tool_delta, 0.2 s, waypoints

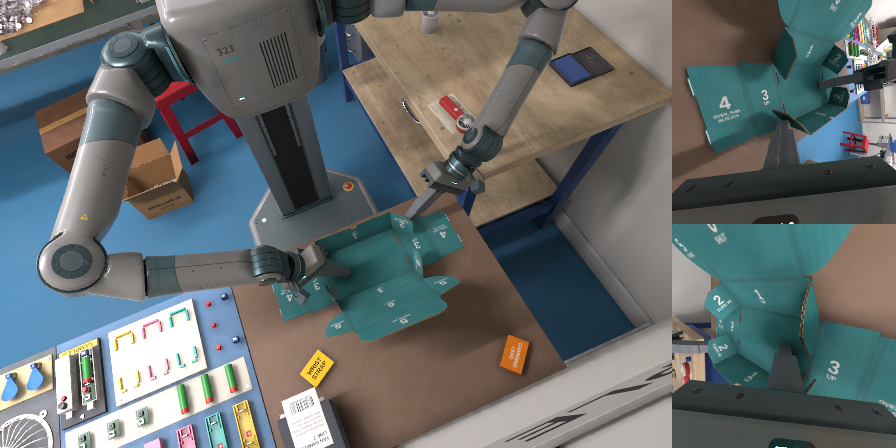R -99 982 379, 58 78 22, -73 62 -29, 0. L 78 954 510, -63 71 -32, -69 -70 -20, 0. Base. Camera 999, -11 88 46, 99 12 0

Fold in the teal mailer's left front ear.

R500504505499500500501 L517526515499493492501 B500500500
